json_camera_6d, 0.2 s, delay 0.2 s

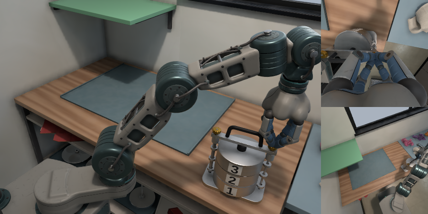R 305 89 720, -1 84 55, 37 51 -77, 0, tips 0 -9 156, 10 0 159, 0 9 157, -8 0 157. Base. Camera 667, 2 -84 -55
{"arm": {"position": [0.305, 0.089, 0.720], "rotation": [0.929, -0.199, 0.313, 0.371, 0.513, -0.774], "gripper": 0.000, "thumb": [0.000, -0.009, 0.156], "index": [0.010, 0.000, 0.159], "middle": [0.000, 0.009, 0.157], "ring": [-0.008, 0.000, 0.157]}, "base": [0.000, 0.000, 0.000]}

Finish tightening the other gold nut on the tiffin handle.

{"arm": {"position": [0.306, 0.098, 0.725], "rotation": [0.864, 0.287, -0.414, -0.503, 0.467, -0.728], "gripper": 0.000, "thumb": [0.000, -0.007, 0.158], "index": [0.006, 0.000, 0.157], "middle": [0.000, 0.007, 0.158], "ring": [-0.009, 0.000, 0.157]}, "base": [0.000, 0.000, 0.000]}
